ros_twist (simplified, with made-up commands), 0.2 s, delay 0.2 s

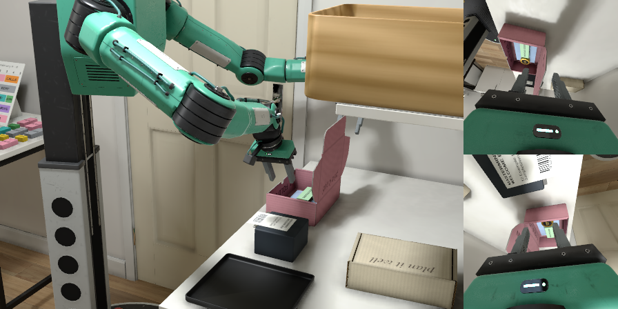R 516 -69 167, 26 34 -90, -91 40 -11, 50. L 717 248 217, -20 -54 -82, 94 -33 -1, 50. Base. Camera 546 -1505 749, -11 93 -34, 99 12 1

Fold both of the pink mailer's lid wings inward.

right_twist: {linear: {x: 0.134, y: -0.043, z: 0.013}, angular: {x: 0.70, y: -0.04, z: 0.12}}
right_gripper: {position: 0.050}
left_twist: {linear: {x: 0.000, y: 0.000, z: 0.000}, angular: {x: 0.00, y: 0.00, z: 0.00}}
left_gripper: {position: 0.050}
cmd_vel: {linear: {x: 0.000, y: 0.000}, angular: {z: 0.00}}
